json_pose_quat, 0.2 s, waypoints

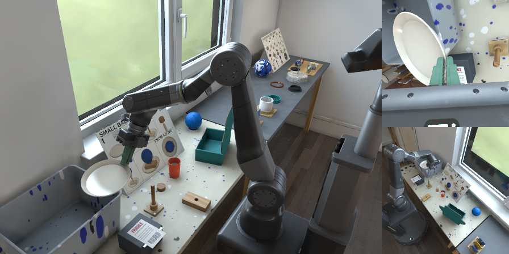R 541 165 259, 9 46 -88, -18 -86 -47, 4. Base. Camera -146 806 976, 46 -72 -52, -84 -55 2
{"arm": {"position": [0.541, 0.165, 0.259], "rotation": [0.241, -0.965, 0.098, -0.024], "gripper": 0.004}, "base": [0.000, 0.000, 0.000]}

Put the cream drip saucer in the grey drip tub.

{"arm": {"position": [0.568, 0.212, 0.258], "rotation": [0.221, -0.973, 0.069, -0.017], "gripper": 0.000}}
